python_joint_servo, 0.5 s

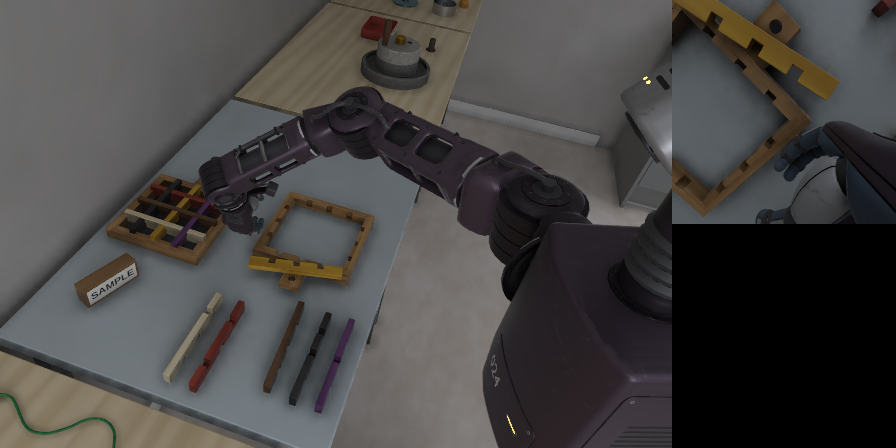R joints 83 59 -120 65 75 -72 -57, 412 -547 932, -30 -87 -39, 9 38 -92, 35, tips 13 16 105, 20 63 105, 5 63 106, -9 34 55, -18 33 50. Torso joints 759. Base. Camera 362 278 1653, -10 -74 -67, -99 4 10
arm.servo_j([1.450, 1.031, -2.098, 1.130, 1.306, -1.257, -0.993])
arm.gripper.move(0.035)
arm.move_thumb(0.013, 0.016, 0.105)
arm.move_index(0.020, 0.063, 0.105)
arm.move_middle(0.005, 0.063, 0.106)
arm.move_ring(-0.009, 0.034, 0.055)
arm.move_little(-0.018, 0.033, 0.050)
torso.move(0.759)
base.move(0.000, 0.000, 0.000)

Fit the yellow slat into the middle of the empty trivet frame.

arm.servo_j([1.472, 1.120, -2.044, 1.217, 1.387, -1.227, -1.072])
arm.gripper.move(0.030)
arm.move_thumb(0.013, 0.020, 0.104)
arm.move_index(0.020, 0.062, 0.105)
arm.move_middle(0.005, 0.061, 0.105)
